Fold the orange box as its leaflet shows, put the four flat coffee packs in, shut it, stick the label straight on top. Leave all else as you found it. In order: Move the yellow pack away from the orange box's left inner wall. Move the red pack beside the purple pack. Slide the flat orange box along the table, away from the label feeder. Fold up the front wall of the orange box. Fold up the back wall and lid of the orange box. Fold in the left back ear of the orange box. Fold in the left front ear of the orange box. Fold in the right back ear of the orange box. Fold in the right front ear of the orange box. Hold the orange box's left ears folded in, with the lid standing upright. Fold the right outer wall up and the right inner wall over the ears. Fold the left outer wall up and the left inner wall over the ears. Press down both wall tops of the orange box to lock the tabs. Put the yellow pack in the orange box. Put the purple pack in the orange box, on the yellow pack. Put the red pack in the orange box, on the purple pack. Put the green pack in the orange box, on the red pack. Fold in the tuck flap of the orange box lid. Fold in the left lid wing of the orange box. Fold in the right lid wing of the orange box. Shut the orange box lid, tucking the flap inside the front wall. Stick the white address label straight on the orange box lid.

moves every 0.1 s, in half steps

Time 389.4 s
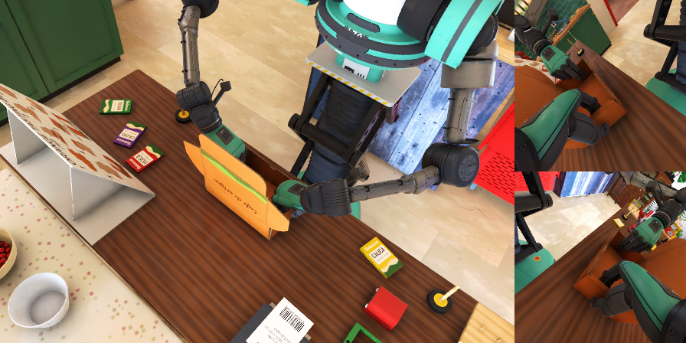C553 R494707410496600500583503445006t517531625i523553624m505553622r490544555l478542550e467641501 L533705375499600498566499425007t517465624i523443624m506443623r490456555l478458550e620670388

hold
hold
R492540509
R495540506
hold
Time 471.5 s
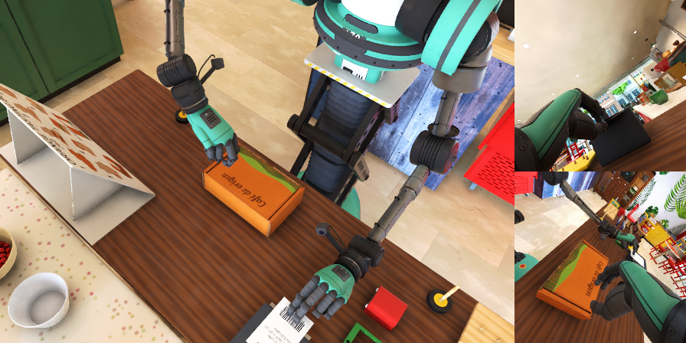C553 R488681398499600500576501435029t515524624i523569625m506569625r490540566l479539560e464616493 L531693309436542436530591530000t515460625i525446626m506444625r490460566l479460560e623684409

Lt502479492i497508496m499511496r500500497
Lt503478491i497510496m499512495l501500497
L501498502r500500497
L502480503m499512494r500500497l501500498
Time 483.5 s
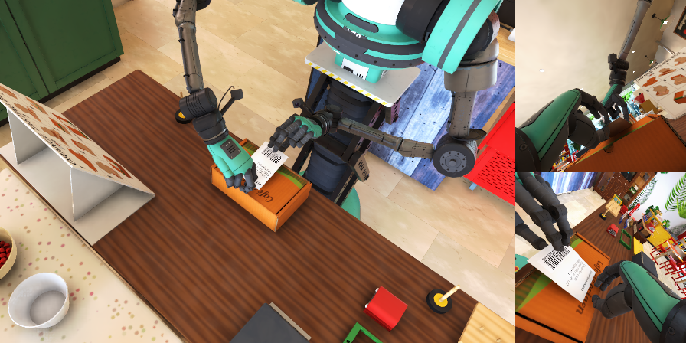C553 R499695388499600500576500435017t516534622i523566624m506566624r490541560l479540554e467622481 L523685408433534434523594524024t516473624i523434626m506434625r490460566l479461560e635680405

R512480519r500500504 L551478461t499503500i500497500m500497500e548468464
R526480531l500500503 L560476449t499504500i500497500m500497500
R534490537t500498500r500500502l500499502 L561480445t499504500
R526508531r500500502l500500502 L559486445t500506500i500496500m500496500
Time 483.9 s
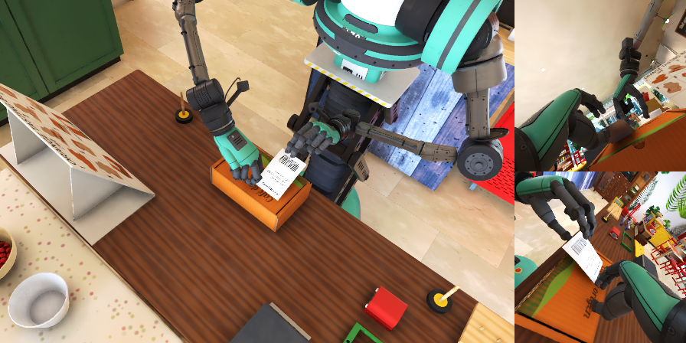C553 R503692394499600500576501435027t515526624i524568625m506568625r490541564l478539558e466619485 L534681399433534434524594525032t515477624i523430626m506430625r490460566l479461560e646673397

R510514513r500500502e498498507 L556490442i500498500
R500520500e502502493 L554494439t500506500i500496500m500496500
R500518500 L549496440500498500500t500505500
R508496507 L532496460
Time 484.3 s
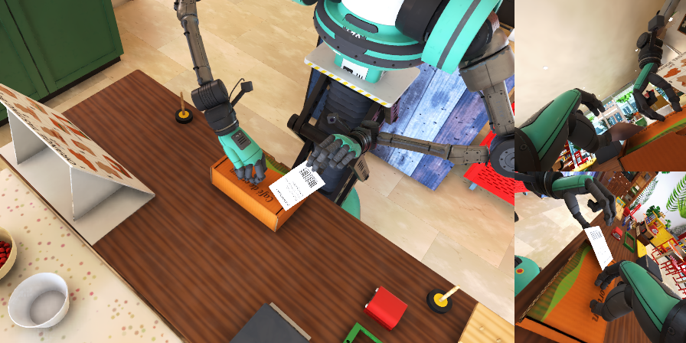C553 R504695395499600500576501435028t516525624i524568625m506568625r490541566l478539559e466619486 L544680389433534434524594524041t515482624i523426626m506426626r490460566l479461560e657661392

R516484521t499500501 L513500485
R528482534 L502498499
R533490540 Lt501499501
R526506531
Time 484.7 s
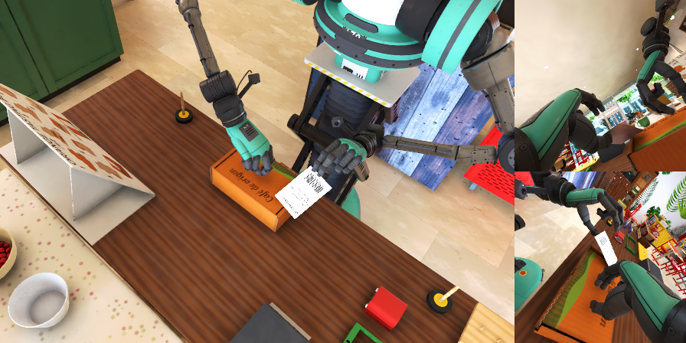C553 R508692400499600500576500435028t515525625i524568625m506568625r490541566l478539559e464617490 L547679385433534434523594525045t515485624i523425626m506425626r490460566l479461560e659659391

R511514511 Lt501498501
R501522502 Lt500498500
R498518497 Lt500498500
R489496489 Lt500498500
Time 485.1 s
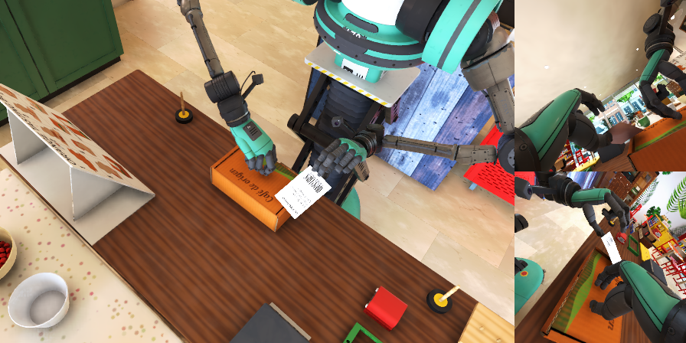C553 R510695402499600500576500435028t516525625i524568625m506568625r490541566l478539559e464618490 L547679386433534434523594525043t515483625i523425626m506425626r490460566l479461560e659660391

R479482476e503494485 Lt500498500
R466480458e506496475
R457486447
R453496445
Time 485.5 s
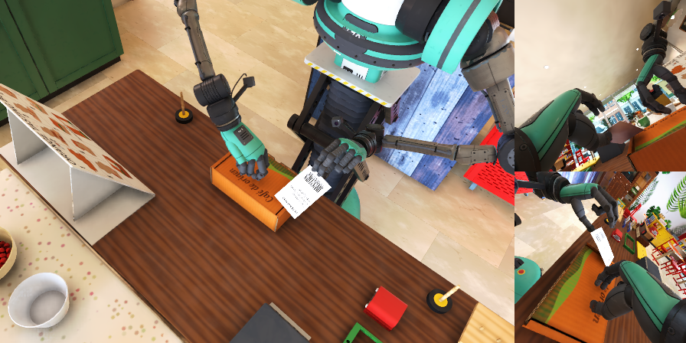C553 R504692395499600500576501435028t515525625i524568625m506568625r490541566l478539559e465618486 L547679386434534433523594525041t516481625i523425626m506425626r490460566l479461560e659660391

R455498448 Lt499500500
R470506467 Lt499500499
R487514487
R499520498
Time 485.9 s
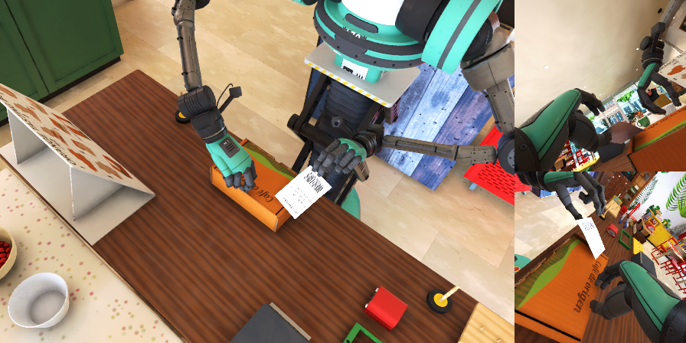C553 R498693388500600500576501435028t515525625i524568625m506568625r490541566l478539559e467621481 L547679386434534434523594525041t515481624i523425626m506425626r490460566l479461560e659660391

R500520500
hold
hold
hold
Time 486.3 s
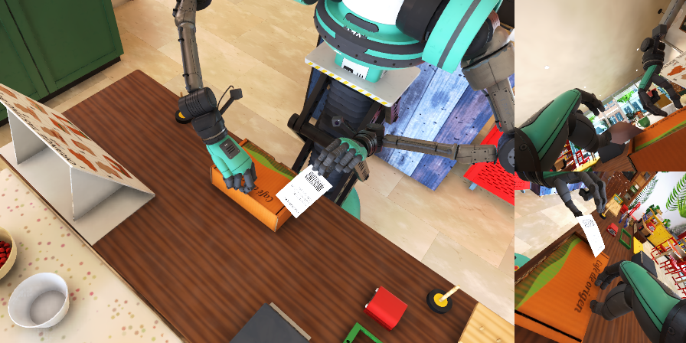C553 R498694388499600500576501435028t515525625i524568625m506568625r490541566l478539559e468622480 L547679386433534433523594525041t515481624i523425626m506425626r490460566l479461560e659660391

hold
hold
R499472506500502497500i500501500e494480512 Lt500501501
R496432511499508496500t499497499i500504500m500503500e488462527
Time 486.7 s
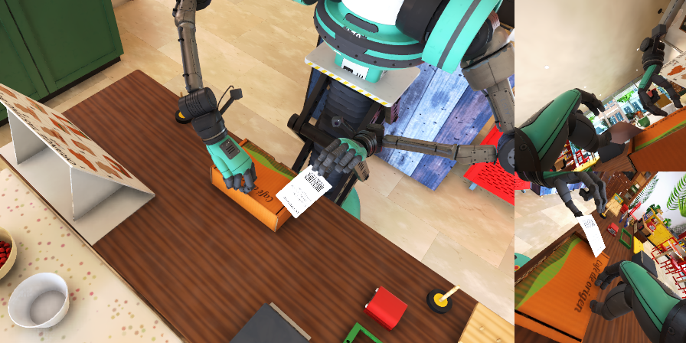C553 R498694388498600500576501435028t515525625i524568625m506568625r490541566l478539559e467621481 L547679386433534433523594525041t515481624i523425626m506425626r490460566l479461560e659660391

R480416530500530493500t500495499i500505500m500505500e479452561
R465438557503550488500t500497500i500502500m500503500e476458594
R454460575505564486500t500494500i500506500m500506500e480466609
R454474578505566484500t500497500i500503500m500503500e488468610
